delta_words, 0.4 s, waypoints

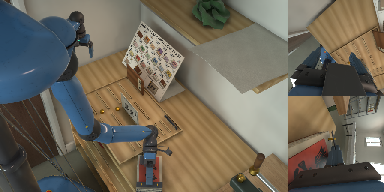R 36 1275 713, -2 39 -92, -1 -92 -39, 1. L -330 1110 1406, 0 100 0, 98 0 -21, 94. Base. Camera 2136, 1 72 70, 100 -1 0

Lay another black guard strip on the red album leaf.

R up 2 away 5 tipaway 0 open 11 L right 0 B500500500
